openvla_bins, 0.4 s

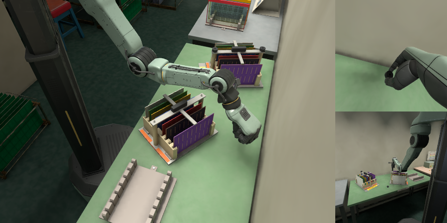R 292 103 976, 1 68 73, 73 49 -47, 11, tips 19 34 148, 21 76 150, 8 54 76, -13 51 67. Base. Camera 901, -1 -68 -73

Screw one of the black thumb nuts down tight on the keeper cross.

100 78 129 128 96 94 0 128 128 128 128 128 128 128 128 128 128 128 128 128 128 128
